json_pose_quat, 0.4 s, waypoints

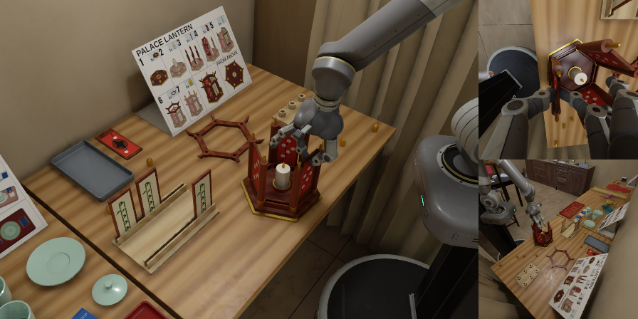R 423 -34 194, 7 -5 -100, 82 -57 8, 1, tips 0 -15 175, 30 96 176, 0 10 178, -30 100 175. Base. Camera 488 806 969, 10 -71 -69, -99 -15 2
{"arm": {"position": [0.423, -0.034, 0.194], "rotation": [0.037, 0.885, 0.464, 0.020], "gripper": 0.001, "thumb": [0.000, -0.015, 0.175], "index": [0.030, 0.096, 0.176], "middle": [0.000, 0.010, 0.178], "ring": [-0.030, 0.100, 0.175]}, "base": [0.000, 0.000, 0.000]}

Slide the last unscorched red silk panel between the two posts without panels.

{"arm": {"position": [0.422, -0.034, 0.176], "rotation": [0.039, 0.883, 0.467, 0.020], "gripper": 0.000, "thumb": [0.000, -0.008, 0.173], "index": [0.030, 0.095, 0.176], "middle": [0.000, -0.001, 0.173], "ring": [-0.030, 0.099, 0.175]}}
